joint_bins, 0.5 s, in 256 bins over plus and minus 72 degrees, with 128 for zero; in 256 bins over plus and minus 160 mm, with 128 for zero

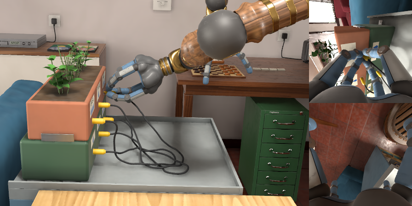R joints 61 100 -116 132 79 -77 -4, 474 -336 156, -6 -22 -97, 24 94 -23, 195, tips 0 -136 159, 137 0 162, 0 138 162, -139 0 162. L joints 26 70 -111 102 -2 -86 150, 813 39 153, 91 14 -40, -17 -74 -65, 9, tips 0 22 178, 6 5 176, -6 -7 175, -22 -1 178. Torso joints 362. Camera 495 1308 510, 13 -95 -30, -99 -14 3

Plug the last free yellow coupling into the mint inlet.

128 128 128 128 128 128 128 255 128 128 128 128 128 128 128 128 128 128 128 128 129 122 126 129 114 123 129 19 128 130 129 133 126 129 130 123 130 128 129 128 127
